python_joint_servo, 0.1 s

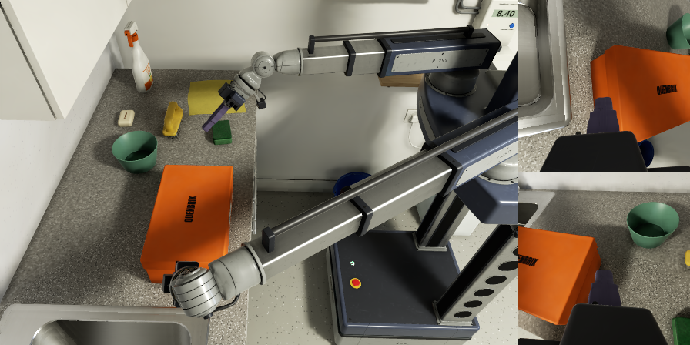R joints -9 76 110 19 -45 -7, 787 4 201, 67 34 -66, 24 -94 -24, 0. L joints 32 198 189 38 -89 -26, 802 463 170, 34 -51 -79, 0 -84 54, 0. Torso joints 780. Camera 620 862 945, 1 -68 -74, -100 -2 1
right.servo_j([-0.159, 0.076, 0.110, 0.328, -0.777, -0.120])
right.gripper.move(0.000)
left.servo_j([0.553, 0.198, 0.189, 0.659, -1.547, -0.461])
left.gripper.move(0.000)
torso.move(0.780)

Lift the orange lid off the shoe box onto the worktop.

right.servo_j([-0.157, 0.074, 0.108, 0.339, -0.765, -0.130])
left.servo_j([0.556, 0.198, 0.190, 0.674, -1.549, -0.464])
torso.move(0.752)
